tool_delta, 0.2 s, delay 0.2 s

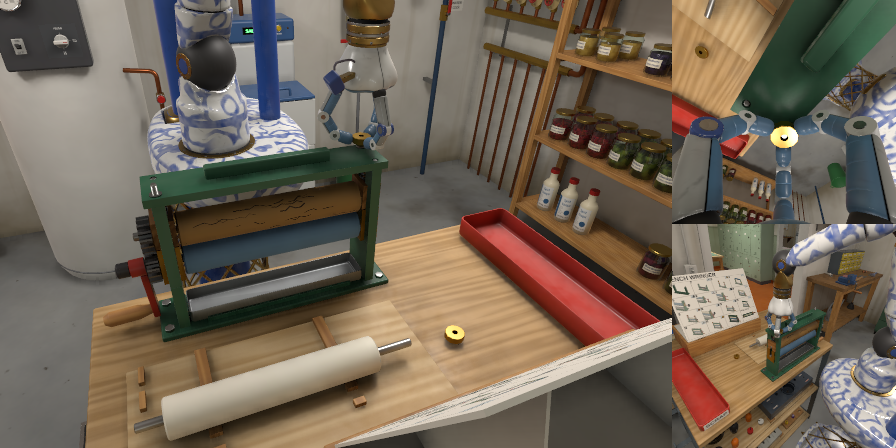R 46 276 660, 0 100 0, -49 0 87, 25, tips 0 -21 132, 19 10 132, -18 10 132. Base. Camera 519, 1 54 84, 100 -2 0

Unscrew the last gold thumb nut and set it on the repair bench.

R500500500500500568507t500495499i503503499m496502499 B500500500
